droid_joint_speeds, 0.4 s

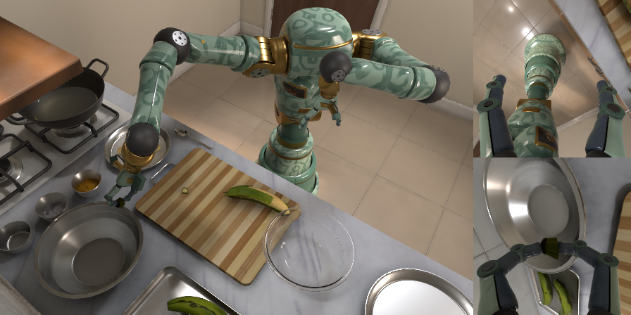R joints -23 122 1 74 -82 50 50, 417 -557 121, 30 -45 -84, -56 62 -54, 11, tips 0 -13 84, 0 8 85. L joints 108 9 -74 103 -73 104 8, 297 -60 182, 0 0 -100, 0 -100 0, 83, tips 0 50 96, 0 -49 97. Torso joints 364. Camera 901 -386 812, -64 12 -76, 17 99 2

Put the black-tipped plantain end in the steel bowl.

[-0.25, -0.07, 0.06, -0.20, -0.32, -0.57, -0.32, 1.00, 0.000, 0.000, 0.000, 0.000, 0.000, 0.000, 0.00, 0.00, 0.00, 0.00, 0.00, 0.00, 0.00, 0.00, 0.000, 0.000, 0.000, 0.000, 0.000, 0.000, 0.000]
